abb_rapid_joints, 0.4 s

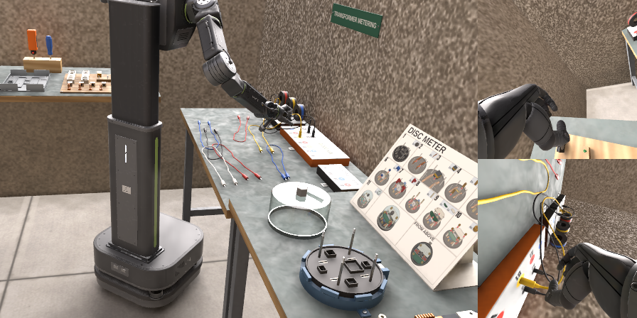R joints -56 33 25 97 33 16 -53, 255 -554 100, 51 -71 -48, 84 53 12, 11, tips 15 23 91, 15 56 92, 6 36 62, -8 34 55, -18 32 49. L joints 18 115 -31 135 74 -33 40, 392 346 350, 0 0 -100, -99 17 0, 11, tips 15 -23 91, 14 -56 92, 5 -37 63, -9 -34 55, -18 -33 50. Torso joints 866. Base. Camera -1530 -1152 731, 83 39 -40, 46 -89 8
T_ROB_R: MoveAbsJ [-55.8,32.7,24.9,97.2,33.0,16.3,-52.8], vmax, fine, tool0;
T_ROB_R: g_MoveTo 10.9;
T_ROB_R: Set_thumb [14.5,22.6,90.7];
T_ROB_R: Set_index [14.6,56.0,91.9];
T_ROB_R: Set_middle [5.5,36.2,61.9];
T_ROB_R: Set_ring [-8.1,33.7,55.0];
T_ROB_R: Set_little [-18.0,32.5,49.3];
T_ROB_L: MoveAbsJ [18.0,114.6,-31.3,135.2,74.0,-33.4,40.1], vmax, fine, tool0;
T_ROB_L: g_MoveTo 11.1;
T_ROB_L: Set_thumb [14.7,-23.0,90.7];
T_ROB_L: Set_index [14.3,-56.5,91.7];
T_ROB_L: Set_middle [5.4,-36.9,62.5];
T_ROB_L: Set_ring [-8.5,-34.0,55.5];
T_ROB_L: Set_little [-18.3,-32.9,50.0];
Set_torso [866.3];
Set_base [0.0,0.0,0.0];

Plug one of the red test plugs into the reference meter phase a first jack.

T_ROB_R: MoveAbsJ [-43.1,11.9,34.2,113.2,29.7,-18.7,-56.0], vmax, fine, tool0;
T_ROB_R: g_MoveTo 11.2;
T_ROB_R: Set_thumb [14.7,22.2,91.2];
T_ROB_R: Set_index [14.6,56.1,91.8];
T_ROB_R: Set_middle [5.5,36.3,61.7];
T_ROB_R: Set_ring [-8.2,33.9,54.7];
T_ROB_R: Set_little [-17.9,32.4,50.0];
T_ROB_L: MoveAbsJ [18.0,114.6,-31.3,135.2,74.1,-33.3,40.1], vmax, fine, tool0;
T_ROB_L: g_MoveTo 11.0;
T_ROB_L: Set_index [14.5,-56.1,91.3];
T_ROB_L: Set_middle [5.4,-36.4,61.9];
T_ROB_L: Set_ring [-8.6,-34.2,54.8];
T_ROB_L: Set_little [-18.2,-32.9,50.1];
Set_base [0.0,-0.1,0.0];
